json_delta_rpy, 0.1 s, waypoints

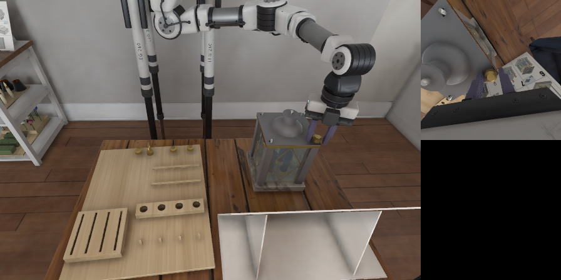R 722 414 225, 0 0 -100, 40 92 0, 33. Base. Camera 1183 65 646, -74 8 -67, 8 100 3

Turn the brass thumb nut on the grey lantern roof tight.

{"arm": {"position": {"x": 0.1, "y": -0.2, "z": 0.0}, "rotation": {"roll": 0.0, "pitch": 0.0, "yaw": 13.0}, "grip": 0.00}, "base": {"forward": -0.1, "left": 0.2, "turn_left": 0.0}}
